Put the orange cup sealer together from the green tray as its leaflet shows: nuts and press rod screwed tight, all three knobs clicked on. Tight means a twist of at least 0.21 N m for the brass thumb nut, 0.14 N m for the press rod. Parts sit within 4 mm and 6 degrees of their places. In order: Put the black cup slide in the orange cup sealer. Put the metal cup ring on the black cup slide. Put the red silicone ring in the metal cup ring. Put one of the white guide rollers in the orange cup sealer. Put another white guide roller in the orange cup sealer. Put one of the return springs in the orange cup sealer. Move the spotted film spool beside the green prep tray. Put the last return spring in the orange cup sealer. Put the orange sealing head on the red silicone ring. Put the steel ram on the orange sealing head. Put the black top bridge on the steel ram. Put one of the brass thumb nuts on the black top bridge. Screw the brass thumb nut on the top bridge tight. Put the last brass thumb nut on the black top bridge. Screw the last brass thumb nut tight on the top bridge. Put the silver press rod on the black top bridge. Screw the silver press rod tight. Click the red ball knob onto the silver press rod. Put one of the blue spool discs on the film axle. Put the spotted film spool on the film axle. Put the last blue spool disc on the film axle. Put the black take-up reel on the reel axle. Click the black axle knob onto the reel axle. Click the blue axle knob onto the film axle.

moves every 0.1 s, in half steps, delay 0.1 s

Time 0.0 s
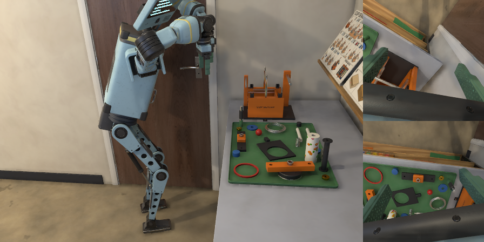C525 R521613632500600499481501598110e463567581 L531623725500600499482501598110e475542771

hold
R500496500 L500502500
R498486501e505502493 L500504500e503494496
R497476499501500497500e506498490 Le503488494
R499470498e501480493 L502502499e504482491
R499468498e497466499 Le506482490
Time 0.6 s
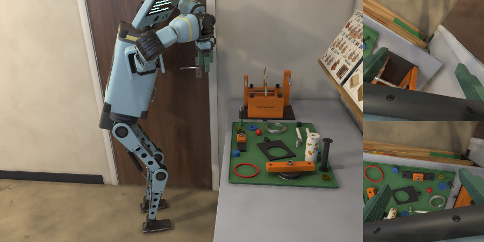C525 R520609632501600500481501598110e464567580 L531623725501600499482501598110e476540771

R500464500e494456501 Le502480487
R498466501500500500500e493452504 Le502482487
R500468500e491452505 L500500500e500484487
R502476499e494460505 L498500501e497488490
R503486501e499470507 L498500501e498494492
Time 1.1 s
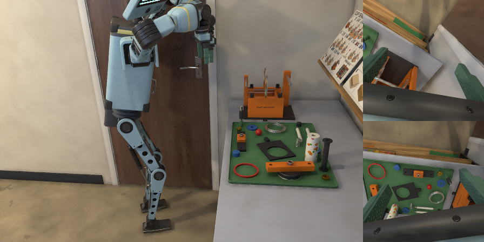C525 R520599632501600500481501598110e462553581 L531623725500600499482501598110e476534767

R503494501499500503500 L500498500e497496495
R503500501
L500502500
hold
hold
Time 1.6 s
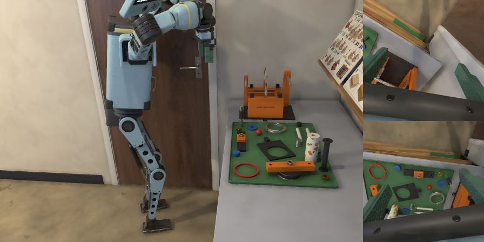C525 R521598632500600499481501598110e462551582 L531623725500600499482501598110e476534766

hold
L500498500
Le508506516
Le515512528
hold
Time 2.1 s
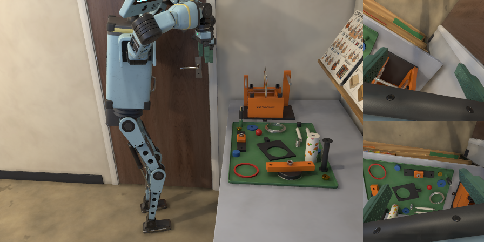C525 R520598632500600499481501598110e462551582 L531623725501600499482501598110e476535768

hold
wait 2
R500500500
hold
B501499499
B504496492
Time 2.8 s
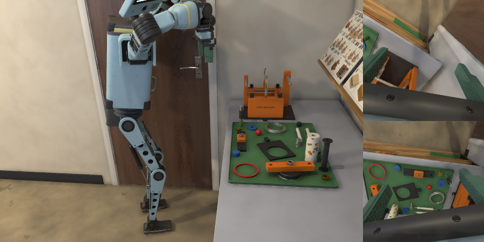C525 R521598632500600499481501598110e462551582 L531623725500600499482501598110e477536770

B509489479
B515482465
B521475453
B525470444
B527467439
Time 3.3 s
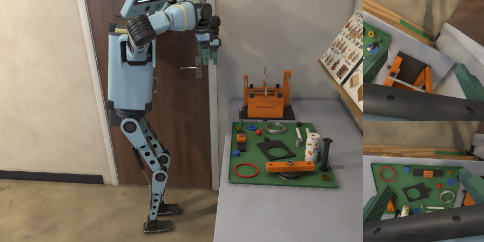C525 R519598617500600499491501600110e456551573 L539623709501600499492501600110e490536758

B527466436
B526466437
B525468441
B522472448
B518478458
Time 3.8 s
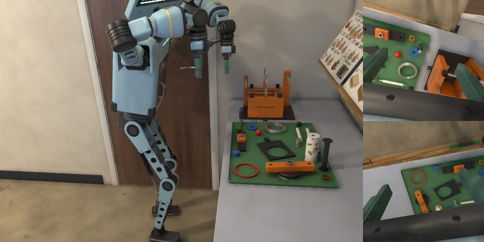C525 R511598581500600499515501599110e439551552 L552623665500600499515501599110e516536725

B513485470
B507492484
B504497492
B509497486
B518493471
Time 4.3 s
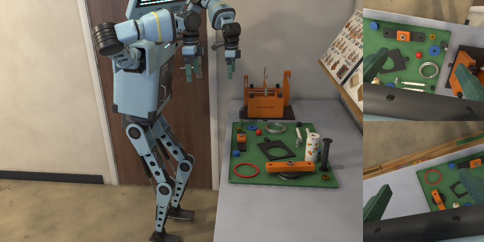C525 R505598566500600499525501597110e430551545 L554623645500600499525501597110e525536708

B528487455
B535483443
B540481435
B542480431
B542480431
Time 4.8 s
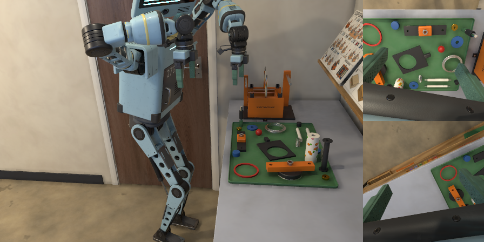C525 R497598547500600499541501591110e420551540 L559623617500600499542501591110e541536685

B539481435
B534483444
B527487455
B518492469
B508496485
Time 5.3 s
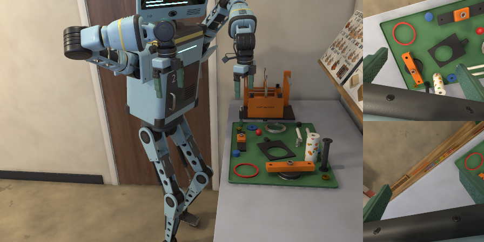C525 R482599524500600500561500579110e405551535 L558623579500600500561500579110e556536649

hold
hold
hold
hold
hold
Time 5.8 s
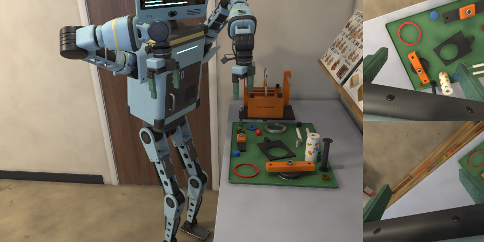C525 R480598524500600499563501578110e403551535 L557623576500600499563501578110e557536646

hold
hold
R492500502500506500500 L507512512e517504507
R483500502500512500500 L515528524497502499460e536510517
R471502504500518500500 L526548541495510498460e561518534
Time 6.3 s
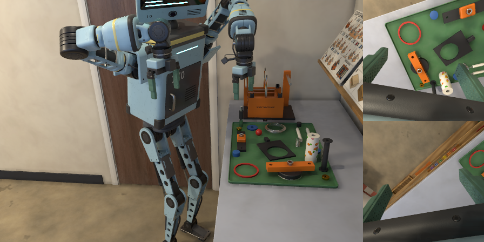C525 R479598523500600499564501577110e403551535 L558624576500600499563501578110e558536646

R463498506500526500500 L536562556489516497460e580524553
R458500506500530500500 L540574563485522497460e588536560
R456502507500530500500 L542576564485524497460e588546564
R455498505500528500500e464532510 L544570563483524493467e580550571
R455500505501528502500e467516519 L541576564485524492500e578564574
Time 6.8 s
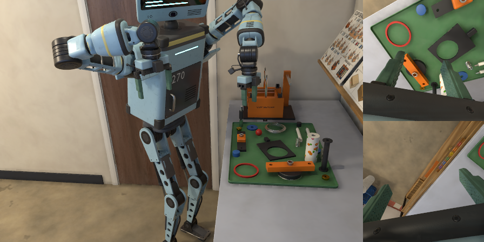C525 R468598525500600499582500557110e392562537 L569643592502599487576507565045e583547664

R458500506501528502500e465506528 L541574564485526492500e573574579
R459502508501528502500e466498534 L543578565485526492500e568586586
R456500507500530500500e462484545 L542574564484524490500e560596597
R456498507500530500500e462472556 L542572562483524489500e549604605
R456500507501530502500e465476554 L542574564485524488500e534610611
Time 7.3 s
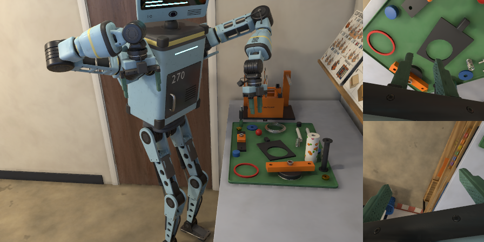C525 R457598526500600500594500535110e384562544 L580662608505596473588509546034e599566683

R456500507501528502500e469486548 L542576564485522488500e517610613
R455498505500528500500 L543576556484522486500e499602606
R457500504500530500500 L540582547485522488500e490594589
R457502504501530502500 L535586527487516489500e490574546
R457500504501528502500 L527580508491510491500e494554505
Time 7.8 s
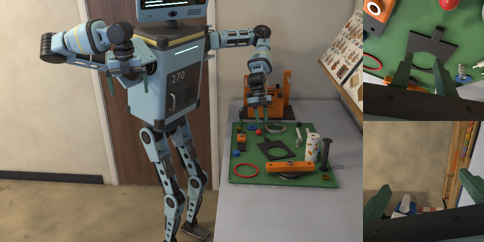C525 R445598528501600500600499507110e375558559 L591683624508590458597503525034e602594711

R457500504500528500500 L516560492495506496500e499536485
R457502504500530500500 L506538486
R455500505500530500500 L502516490
R456500507500528500500e482508539 L501504497
R458500506501528502500e484512533
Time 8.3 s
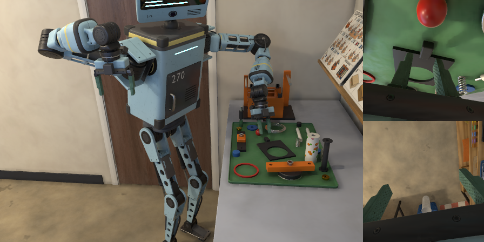C525 R433598530501600500598499479110e369557573 L596697623509588454598500520034e602603709

R462500504501526502500
R472500503500520500500
R481498503498512501500
R491500500498506501500
R497500499500502500500
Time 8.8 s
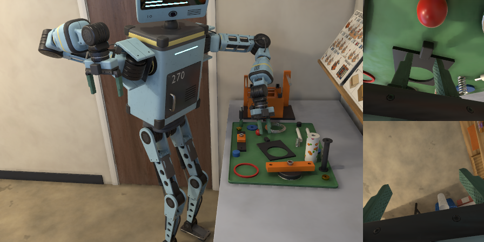C525 R424598532500600500591500460110e366558581 L596697623509588454598500520034e602603709

hold
hold
L503512496
L507522492501500497500
L508530489
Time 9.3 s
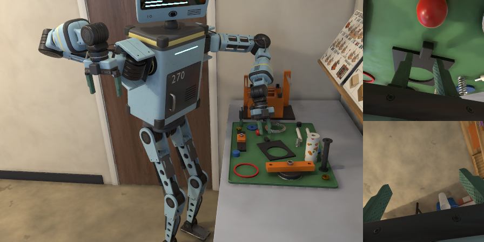C525 R423598531500600500591500459110e366558581 L596698623509588454598500520034e602604709

L509530486
L505526488
L502518490
L500510496
hold
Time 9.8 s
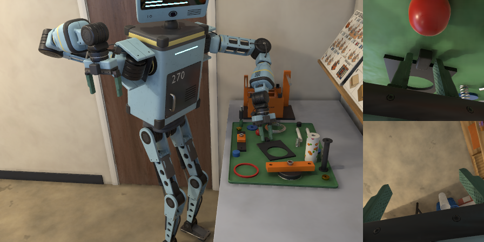C525 R423598531500600500591500459110e366558581 L597706620510588454598499520034e602609704

hold
L500500500500498500475
hold
L500500500500500500500
hold
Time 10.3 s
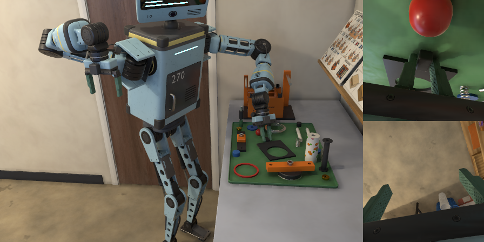C525 R423598531500600500591500459110e366558581 L597706620511588454598499521019e602609704

hold
hold
L500486500
L498470501
R500500500 L492444502
L480428508
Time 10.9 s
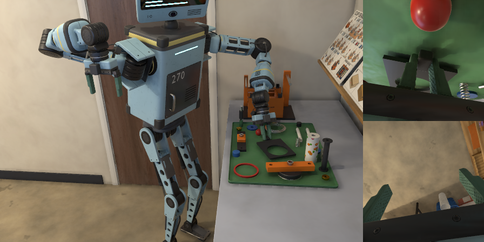C525 R423598531500600500591500459110e366558581 L597701620510588455598499521019e602605706

L464420517500498500500
L449426523500496500500
L444438523500496500500e495478530
L449452520e498482522
L463468515
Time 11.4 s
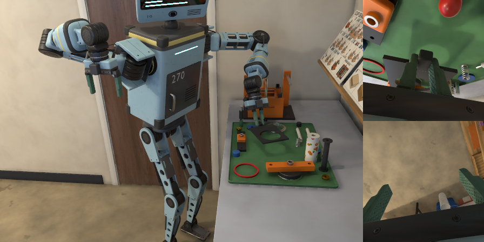C525 R423598531500600500591500459110e366558581 L585682625512589455597499523019e601597715

L476480510
L488488504
hold
hold
L502498499498498501500
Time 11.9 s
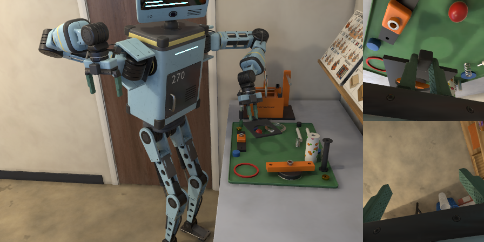C525 R423598531500600500591500459110e366558581 L581679627512589455597499523019e601597716

hold
L500500500
hold
B499497504
B499493511
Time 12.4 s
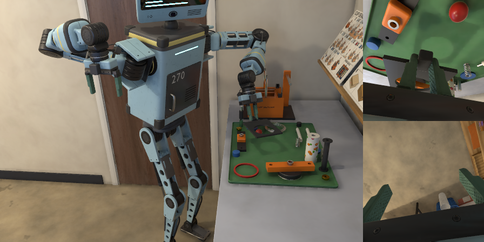C525 R423598531500600500591500459110e366558581 L581679627512589455597500524019e601597716

B498487518
B498482525
B497477531
B497473537
B497469542
